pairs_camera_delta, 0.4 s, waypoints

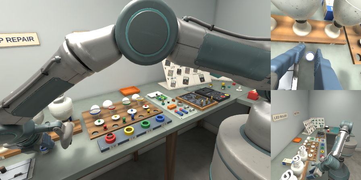R -334 212 509, -10 54 83, 97 -14 21, 33. Base. Camera 385, -6 -93 -37

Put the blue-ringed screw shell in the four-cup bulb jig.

position x=+0 y=+0 z=+0 rotation rx=-0.4 ry=+0.3 rz=+0.0 grip=-19 | base forward=+0 left=+0 turn_left=+0.0
